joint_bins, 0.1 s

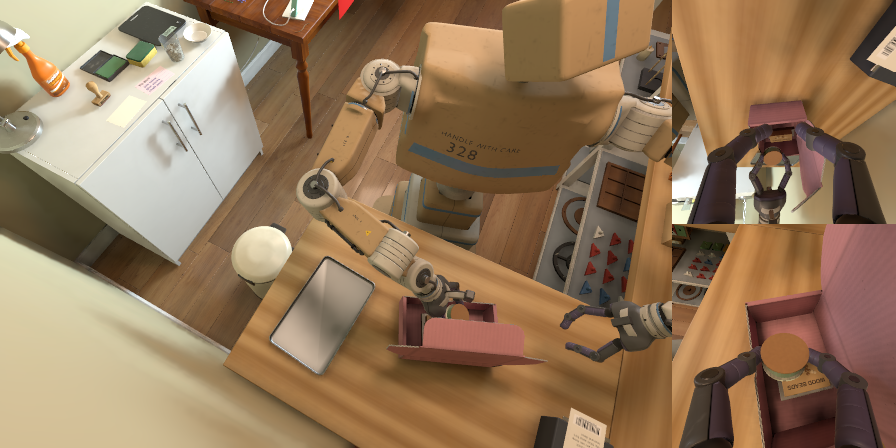R joints 81 20 -73 86 -66 1 159, 453 -6 874, 8 62 -78, 99 -13 -1, 42, tips 0 -29 145, 0 30 147. L joints 115 46 -108 97 -58 25 -26, 463 221 929, 13 -46 -88, 99 12 9, 27, tips 0 22 146, 0 -22 146. Torso joints 417. Base. Camera 672 -248 1723, -42 -9 -90, -20 98 -1

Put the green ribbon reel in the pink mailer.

122 122 126 125 136 115 132 54 128 128 128 128 128 128 128 128 128 128 128 128 128 56 128 128 128 128 128 128 128 128 128 128
